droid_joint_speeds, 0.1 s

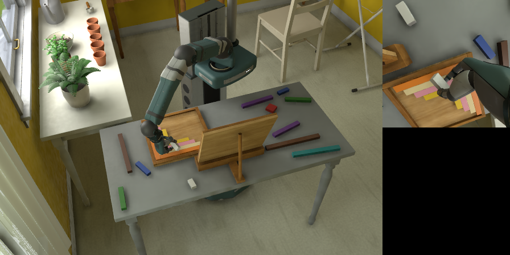R joints 71 59 70 73 14, 241 -459 841, -14 85 -52, -2 -52 -85, 9, tips 15 30 124, 15 64 125, 7 45 63. Torso joints 620. Base. Camera 1311 -1060 2216, -58 39 -72, 60 80 -5

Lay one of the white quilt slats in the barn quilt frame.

[-0.04, -0.14, 0.28, -0.22, -1.77, 1.00, 0.000, 0.000, 0.000, 0.000, 0.000, 0.000, 0.000, 0.000, 0.000, 0.000, 0.000, 0.000, 0.00]
